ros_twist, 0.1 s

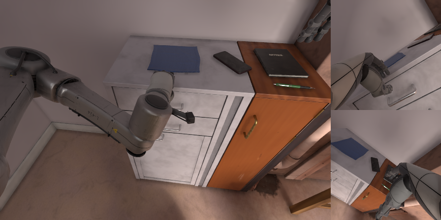R 517 -282 504, 0 0 -100, 100 0 0, 104, tips 9 -10 133, 25 112 135, 7 113 135, -11 113 131. L 563 50 303, 55 -2 -84, -84 -3 -54, 30, tips 15 -27 134, 26 -73 135, 6 -73 135, -11 -43 71. Camera 134 8 684, 67 8 -74, 12 -99 0

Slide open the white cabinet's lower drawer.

right_twist: {linear: {x: 0.000, y: 0.000, z: 0.000}, angular: {x: 0.00, y: 0.00, z: 0.00}}
right_gripper: {position: 0.104}
right_thumb: {thumb_x: 0.000, thumb_y: 0.000, thumb_z: 0.000}
right_index: {index_x: 0.000, index_y: 0.000, index_z: 0.000}
right_middle: {middle_x: 0.000, middle_y: 0.000, middle_z: 0.000}
right_ring: {ring_x: 0.000, ring_y: 0.000, ring_z: 0.000}
left_twist: {linear: {x: -0.126, y: 0.008, z: -0.193}, angular: {x: -0.05, y: -0.40, z: -0.28}}
left_gripper: {position: 0.020}
left_thumb: {thumb_x: -0.006, thumb_y: 0.119, thumb_z: 0.038}
left_index: {index_x: 0.010, index_y: -0.078, index_z: 0.018}
left_middle: {middle_x: 0.010, middle_y: -0.086, middle_z: 0.028}
left_ring: {ring_x: 0.010, ring_y: 0.010, ring_z: 0.030}
